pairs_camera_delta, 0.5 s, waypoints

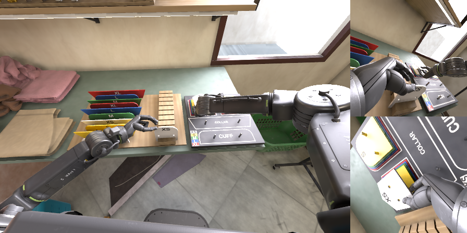R 126 -67 709, -17 -55 81, 29 76 58, 0, tips 13 33 104, 18 44 106, 2 42 104, -10 39 102, -23 40 92. L -81 34 545, 95 16 27, 5 78 -63, 14, tips 12 -26 104, 20 -53 106, 6 -52 105, -8 -34 55, -18 -32 50. Base. Head 4 51. Camera 582, 0 -63 -78

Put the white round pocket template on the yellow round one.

R: position x=+0 y=+5 z=+7 rotation rx=-6.0 ry=-0.6 rz=+2.3 grip=+1 thumb thumb_x=-1 thumb_y=+32 thumb_z=-19 index index_x=-3 index_y=-25 index_z=-14 middle middle_x=+2 middle_y=-8 middle_z=-5 ring ring_x=+0 ring_y=-3 ring_z=-2 little little_x=-1 little_y=+1 little_z=+0 | L: position x=+18 y=+16 z=+20 grip=-6 thumb thumb_x=+0 thumb_y=-4 thumb_z=+0 index index_x=+0 index_y=+5 index_z=+0 middle middle_x=+0 middle_y=+5 middle_z=+0 ring ring_x=+0 ring_y=+0 ring_z=+0 little little_x=+1 little_y=+0 little_z=+0 | base forward=+0 left=+0 turn_left=+0.0 | head pan=+0.1 tilt=+0.0
